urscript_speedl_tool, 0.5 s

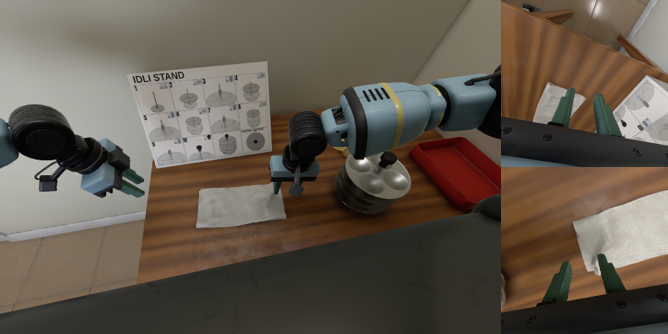R 98 482 279, -6 100 -1, -100 -6 -5, 40. L -280 419 251, 24 97 10, -35 -1 94, 30. Base. Camera 563, 0 80 60, 100 0 0

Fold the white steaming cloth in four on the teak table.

speedl(in_tool([-0.001, 0.009, 0.066, 0.04, -0.01, -0.03]), a=5) # right
rq_move(155) # right
speedl(in_tool([0.000, 0.000, 0.000, 0.00, 0.00, 0.00]), a=5) # left
rq_move(186) # left
set_base([0.000, 0.000, 0.000])
